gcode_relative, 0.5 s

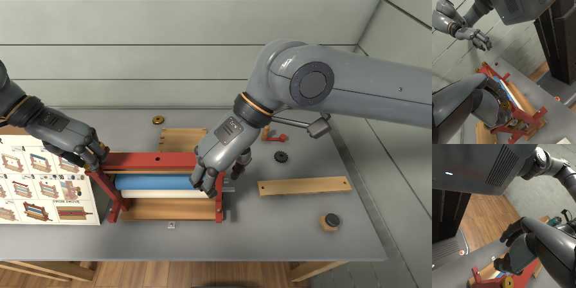R 323 -14 332, 0 0 -100, -52 85 0, 37, tips 17 20 124, 26 74 125, 6 74 124, -13 40 67. L 393 292 287, 2 0 -100, 14 99 0, 15, tips 17 -31 123, 25 -63 124, 6 -62 124, -14 -42 56. Base. Head 0 50. Camera 126 -1 681, 64 0 -77, 0 -100 0

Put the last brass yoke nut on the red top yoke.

T2 G91 G1 X2.1 Y-1.4 Z-0.4 A0.3 B0.4 C-46.9 S0.1
